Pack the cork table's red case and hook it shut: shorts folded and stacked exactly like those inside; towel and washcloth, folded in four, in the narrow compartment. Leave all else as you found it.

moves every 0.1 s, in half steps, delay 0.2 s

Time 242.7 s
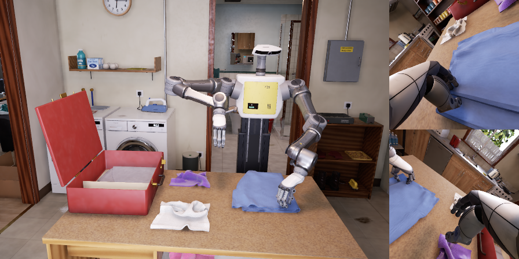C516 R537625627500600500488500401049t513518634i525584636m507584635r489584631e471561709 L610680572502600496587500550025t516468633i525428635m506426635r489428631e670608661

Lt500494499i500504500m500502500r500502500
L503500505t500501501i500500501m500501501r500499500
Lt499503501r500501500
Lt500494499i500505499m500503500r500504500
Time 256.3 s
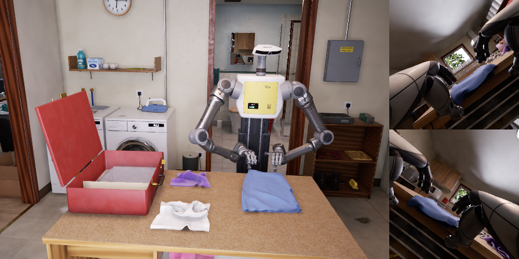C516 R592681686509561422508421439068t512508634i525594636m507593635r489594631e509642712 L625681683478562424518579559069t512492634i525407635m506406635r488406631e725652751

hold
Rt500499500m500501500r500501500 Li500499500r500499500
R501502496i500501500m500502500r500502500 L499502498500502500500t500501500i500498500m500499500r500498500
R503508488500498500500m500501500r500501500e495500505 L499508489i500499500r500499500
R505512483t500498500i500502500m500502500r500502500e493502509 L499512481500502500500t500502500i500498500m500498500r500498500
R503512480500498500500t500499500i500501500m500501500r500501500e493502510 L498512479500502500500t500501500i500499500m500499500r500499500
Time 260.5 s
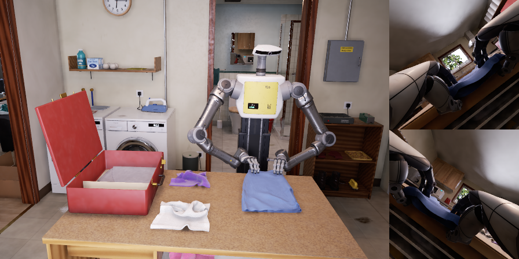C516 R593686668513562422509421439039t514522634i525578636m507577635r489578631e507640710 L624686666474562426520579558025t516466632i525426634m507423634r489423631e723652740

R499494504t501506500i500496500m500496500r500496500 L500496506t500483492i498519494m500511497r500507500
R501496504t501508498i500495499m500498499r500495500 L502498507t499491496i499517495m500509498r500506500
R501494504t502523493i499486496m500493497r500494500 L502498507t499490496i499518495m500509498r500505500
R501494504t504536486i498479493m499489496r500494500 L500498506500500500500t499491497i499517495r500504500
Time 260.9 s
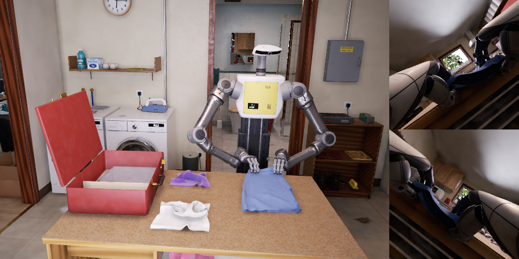C516 R593685669513562422509421439028t515529634i525572636m507573635r489573631e506639710 L624685666474561425520579558002t519449627i524431634m506430633r489430631e723652740

R501494504t504534484i498479492m499489496 L500496508t500488495i498518494m500510497r500504500
R500496506t502523489i498481493m500491498r500497500 Lt500488495i498518494r500504500
R500496506t501522488i498480492m500490497r500497500 L500496506t500485493i498520493m500511497
R498496506t502522488i497479492m500490497r500496500 L500496506t501481490i497522492m499512496r500502500
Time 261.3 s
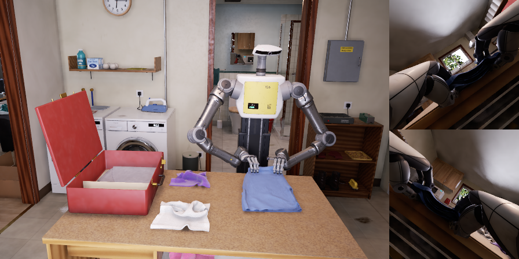C516 R594684669513562422509421439001t519548629i525566634m506567633r489567631e506639710 L624684667474561425520579558001t519449628i525432635m507432634r489435632e723652740

R498496506t502524487i497478491m499489496r500496500 L500496506t501479489i497523491m499513495r500503500
R500496506t502524487m499488496 L500496506t502477488i497524490m499513495
R501496504t502525487i497477491r500497500 L500496506t502477487m500513495r500503500e502496494
R501494504t502525486m500488495r500497500 L500494506t502477487i497525490m500514495
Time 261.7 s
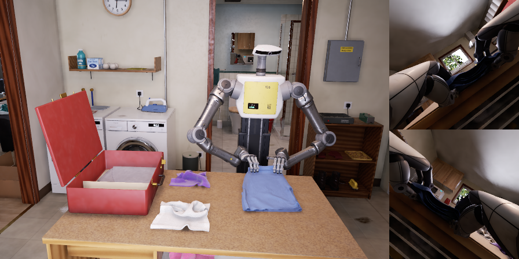C516 R593683670513562422509421439000t519549629i526564634m506566634r489563632e506639711 L624683667474561425520579558000t519449628i525433635m506434635r489438632e724652741

Rt503526486i496477490m500487495r500497500 Lt502476487m500514494r500502499
R499496504t503527486i496476490r500497499 Lt502475487m500514494r500502499
Rt503527485r500497499 Lt503474486i492524490m500514494r500503499
Rt503528485m500486494r500497499 Lt503474485m499515494
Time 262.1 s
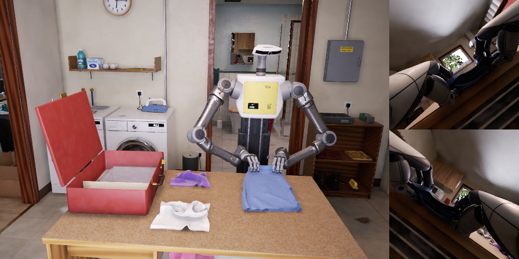C516 R594682670513562422509421439000t519548630i530561634m506564635r489561632e506639711 L624683668474561425520579558000t519449629i530435635m506435635r489439632e724651740

Rt503528484i494476489r500497500 L499498502t503474485i494526489
Rt503528484 Lt503473485i501528488
Rt503528484r500497499 Lt503473485r500501500
Rt503528484 Lt503472484m500514493r500502500
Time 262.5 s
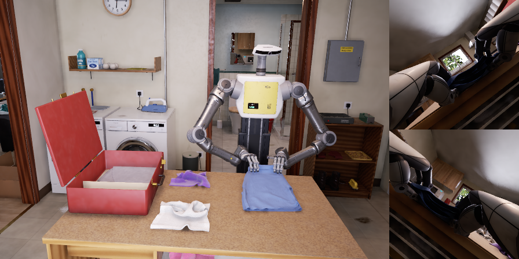C516 R593682670513562422509421439000t519549630i526563635m507563635r489559632e506639711 L624683668474561425520579558000t519450630i527435636m505437636r489441631e724651740

Rt503528484r500498499 Lt503472483i496527488
Rt503528484 L499498502t503472483
R499492502t503528484e504492495 L499492502t503472483e500494500
R499482502t503528484e504480495 L499482502t503472483e500484500
R499468502t503528484e503468497 L499468502t503472483e500470500
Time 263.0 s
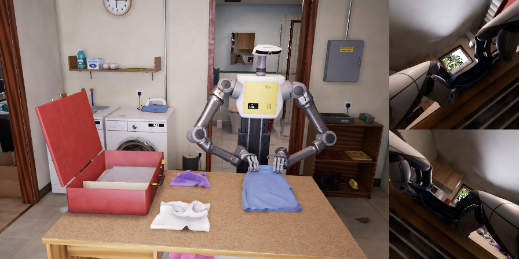C516 R593682670513562422509421439000t519549630i525563635m507563635r489558632e506639710 L624682668474561425520579558000t519450630i525435636m505438636r489443631e724651740

R501456504t503528484e500460500 L501456502t503471484r500501500e500460500
R501446504t503528484e498454499 L501446504t503471484e502454501
R499444504t503528484e498452499 L499444502t503471484e502454501
R499450502t503528484e498454499 L499448502t503471483m501514493e500456500
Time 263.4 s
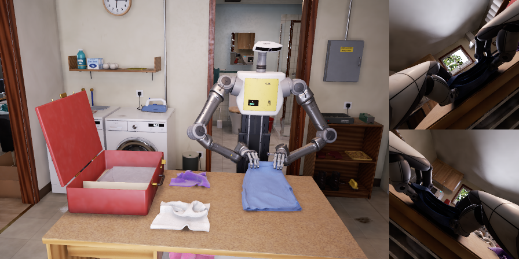C516 R594674671513562422509421439000t519549630i525563635m507563635r489558632e506631710 L624674668474561425520579558000t519449630i525434636m505438636r489444631e724643741

R499454502t503528484e500456500 L499454502t503471483i496529488r500501500e499458498
R499456502t503528484e500458500 L499456502t503471483m500514493e499458498
R499456502t503528484e500456500 L499458502t503471483i496529487e499458498
R499456502t503528484e500456500 L499456502t503470482m499514493r500501500e498456499
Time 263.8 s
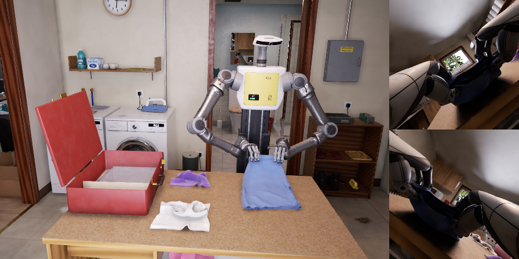C516 R594665671513562422509421439000t519549630i525563635m507563635r489558631e506624710 L624665668474561426520579558000t519449631i524434637m507438636r489444631e725637741

R499456502t503528484e500456500 L499454502t503470482i496529487e498456499
R499456502t503528484e500456500 L501454502t503470482e501456498
R499456504t503528484e501458498 L501456502t503470482m499515493e501458498
R499456504t503528484e501458498 L499458502t503470482e499458498
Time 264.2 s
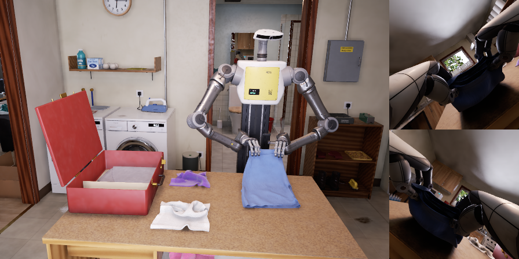C516 R593655670513562422509421439000t519549630i525563635m507563635r489557631e506613710 L624655668474561425520579558000t519449631i525435637m507438636r489445631e724626741

R499458502t503528484e500458500 L499458502t503470482e499458498
R499458502t503528484e500458500 L499458504t504470482i495529487e499458498
R499458502t503528484e500458500 L499458504t504470482e500458500
R499460502t503528484e502458501 L499460502t504470482e498458499
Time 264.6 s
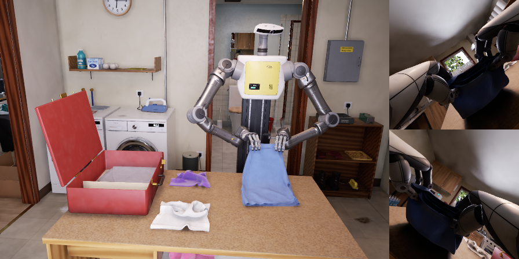C516 R593647670513562422509421439000t519549630i525563635m507563635r489557631e506604710 L624647668474561425520579558000t519450631i526435637m507439636r489445631e724617740

R499468502t503528484e504462501 L501468502t504469482e497458497
R501482504t503528484e504476501 L501482502t504469482e499474498
Rt503528484 Lt504469482e499490498
Rt503528484 Lt504469482r500501500
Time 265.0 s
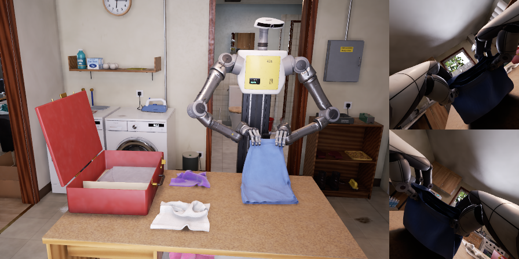C516 R593641670513562422509421439000t519549630i525563635m507563635r489557631e506597710 L624641668474561425520579558000t519449631i526435637m507439636r489445631e724609740

Rt503528484 Lt504469482
R499496502t503528484 Lt504469481
Rt503528484 Lt504469481i495530486
Rt503528484 Lt504469481
Rt503528484 Lt504469481
R500500508t503528484 L500500508t504469481
R501504525504500501500t503528484 L501504525505500497500t504469481
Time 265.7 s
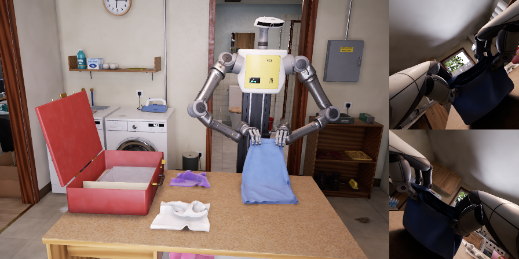C516 R594641671513562422509421439000t519549630i525563635m507563635r489557631e506597710 L624641668474561425520579558000t519449631i525435637m507438636r489446631e724609740

R503508542508500502500t503528484 L503510542507500496500t504469481
R504512553510500501500t503528484e503516519 L505512551509500496500t504469481
R504512553510500501500t503528484 L504512553509500496500t504469481
R505512549510500503500t503528484i496474488 L503512551509500496500t504469481
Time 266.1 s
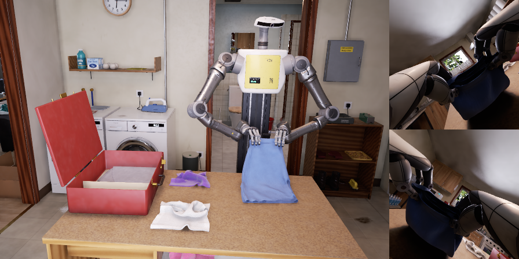C516 R594643677512565425510424435000t519549630i525563635m507563635r489557631e506599713 L624643675475565428522576561000t519449631i525435637m507438636r489446631e725609745

R506514547510500503500t503529484e497522543 L503514549509500496500t504469481
R504514547510500503500t503529484e494526550 L504514547509500498500t504469481
R503512549508500500500t503529484r500499500e496522545 L504512547509500498500t504469481
R503512549508500500500t503529484i498473488m499487494e502516530 L505512549509500496500t504469481
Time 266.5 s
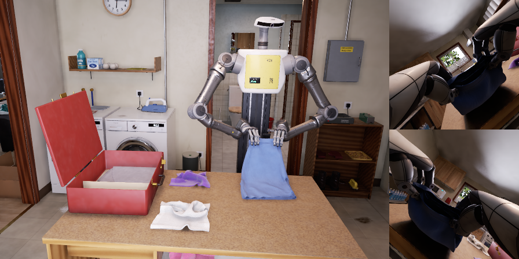C516 R595646687511571430511429430000t519549630i523564636m507562635r489557631e506604721 L625646684477570433523571567000t519449631i525435637m507438636r489446631e726609752

R503512549510500501500t503529484e504514524 L505512549509500496500t504469481
R504510547510500503500t503529483r500499500e504514524 L504512547509500496500t504469481
R504510545510500503500t503530483i497472488e504514524 L502510544509500496500t504469481
R505510543510500501500t503530483m499486494e502512530 L502510544509500496500t504469481
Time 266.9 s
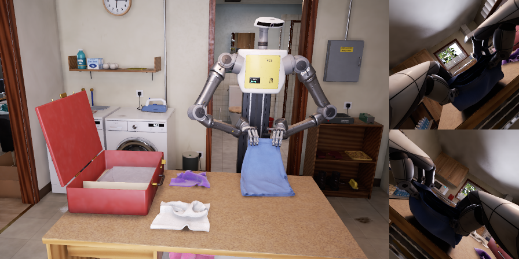C516 R596649697510575435512434426000t519549630i524564636m507562635r489557632e506607727 L626649694479575438525566571000t519449631i525435637m507438636r489446631e727609758

R504510545510500501500t503530483r500499500e498514545 L503510542509500496500t504469481
R502508544510500501500t504531482i497472487r500498500e496516553 L505510543509500496500t504469481
R503510542510500503500t504531482m499486493 L505508543509500496500t504469481
R503508540508500500500t504532482 L503508542509500496500t504469481
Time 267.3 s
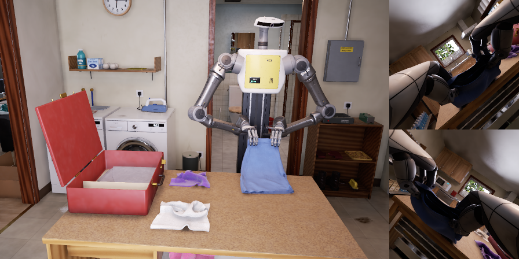C516 R597651706509580440512440421000t518548631i524564636m507562636r489556632e506610735 L627652703480580443526560575000t519449631i525435637m507438636r489446631e727607764

R504508538508500500500t504532482i496472487 L502508538509500496500t504469481e502494517
R502506536508500502500t504532482m498486493 L503508534507500498500t504469481
R504506532508500502500t504532482 L504506532507500498500t504469481
R502504530508500500500t504532482 L502506532507500498500t504469481
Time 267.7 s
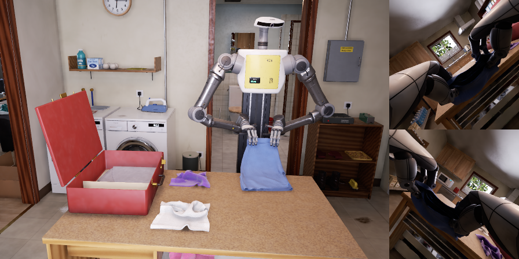C516 R597653713508583445513445418000t518548631i525563636m507562636r489555632e507612741 L628654711482583448527555579000t519449631i525435637m507438636r489446631e728606768

R502504530508500500500t504532482m499485493 L502504530507500498500t504469481
R502504530508500502500t504532482e504506509 L503504528507500498500t504469481
R503504528508500502500t504532482 L503504528507500496500t504469481
R503504526506500502500t504532481r500499499 L501504527507500496500t504469481
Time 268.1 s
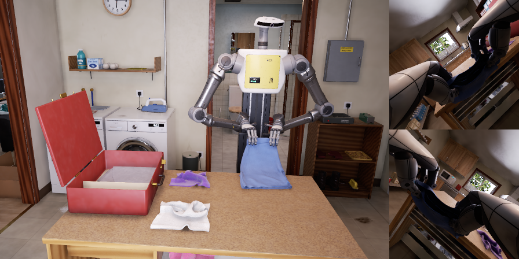C516 R598655719508586450513449415000t518549631i526563636m505561636r489555632e507613744 L628655717483586452528551581000t519449631i525435637m507438636r489446631e728605772

R502502523506500502500t504532481 L502502523t504469481
Rt504532481i494471487r500499500 L500500515502500499500t504469481
Rt504532481 Lt504469481
Rt504532481 Lt504469481
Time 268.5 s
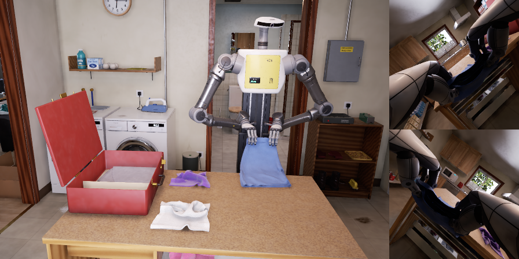C516 R598656724507588453514453413000t518549631i526563636m505561636r489555631e508614746 L629656721485588455529548583000t519449631i525435637m507438636r489446631e728605774

R500500500t504533481m501485493r500498499 Lt504469481
Rt504533481 Lt504469481
Rt504533480m501485492 Lt504469481
R499500502t504534480 L500500500t504469481
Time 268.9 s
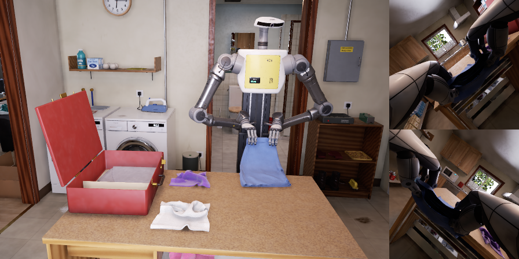C516 R598656724507588454514453413000t518548632i527562637m505561636r489554631e508614747 L628656721485588455529547583000t519449631i525435637m507438636r489446631e728605775

Rt504534480 Lt504469481
Rt504534480 Lt504469481
Rt504534480 Lt504469481
Rt504534480 Lt504469481
Rt504534480 Lt504469481
R499490504501498498500t504534480 L501490504501500502500t504469481
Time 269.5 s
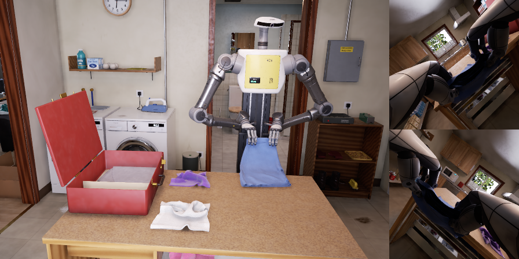C516 R598656724507588453514453413000t518548632i527562637m507561636r489554631e508614747 L628656721485588455529547583000t519449631i525435637m507438636r489446631e728605775

R498480508t504534480e492498514 L502480507t504469481
R499474504t504534480e490498520 L501474502t504469481
R499474496498500499500t504534480e491498518 L499474496t504469481
R498474485496500499500t504534480e493496504 L498474485498500501500t504469481
R496474478t504534480 L498474479t504469481
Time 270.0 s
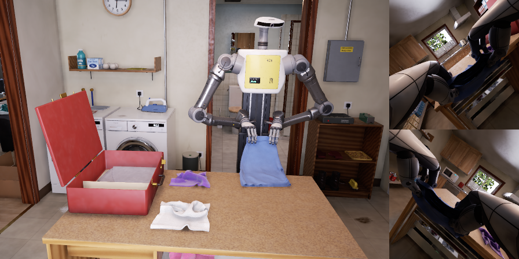C516 R598653724508588454514453413000t518548632i527562637m507561636r489554631e507614749 L629653721484588456529547584000t519449631i525435637m507438636r489446631e729604775

R497474474t504534480 L499474475496500501500t504469481
R497474474498500499500t504534480 L497474474t504469481
R497472474496500499500t504534480 L497472474t504469481e501504480
R497472474t504534480 L497472474498500501500t504469481e501504480
